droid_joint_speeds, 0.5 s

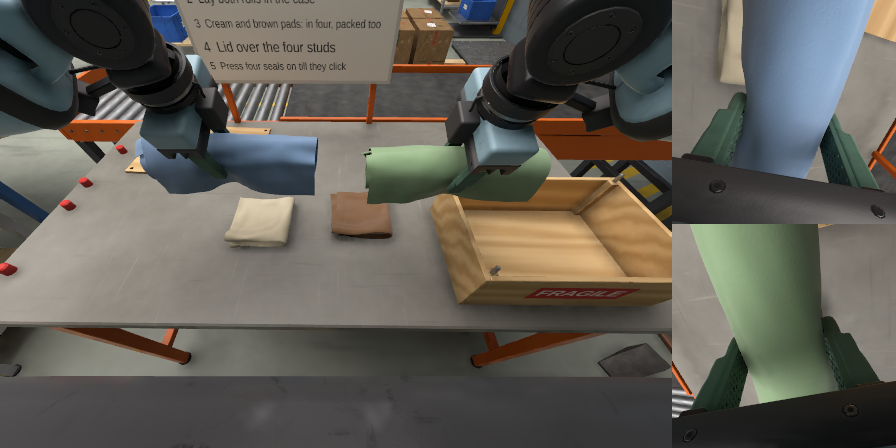R joints 133 45 -85 119 88 -93 -15, 487 -179 240, 33 -1 -94, -94 1 -33, 57. L joints 129 44 -81 114 85 -95 -20, 513 183 244, 35 0 -94, 94 -1 35, 56. Torso joints 386. Base. Head 0 53. Camera 196 0 481, 60 0 -80, 0 -100 0

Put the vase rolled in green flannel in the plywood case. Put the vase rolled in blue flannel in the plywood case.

[0.00, -0.01, 0.00, -0.01, 0.00, 0.00, 0.00, 0.54, 0.00, 0.00, 0.00, 0.00, 0.00, 0.00, -0.01, 0.54, 0.000, 0.003, -0.041, 0.001, 0.00, 0.00]
